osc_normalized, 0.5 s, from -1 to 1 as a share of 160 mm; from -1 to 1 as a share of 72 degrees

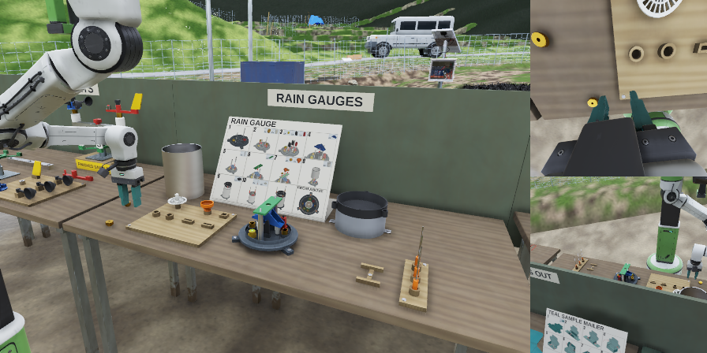R 575 236 74, 0 -1 -100, 4 -100 1, 40. Base. Camera -285 -599 548, 88 35 -33, 37 -93 0

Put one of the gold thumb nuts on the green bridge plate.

[-0.210, 0.406, -0.173, 0.003, 0.004, 0.020, 0.15, 0.000, 0.000, 0.000]
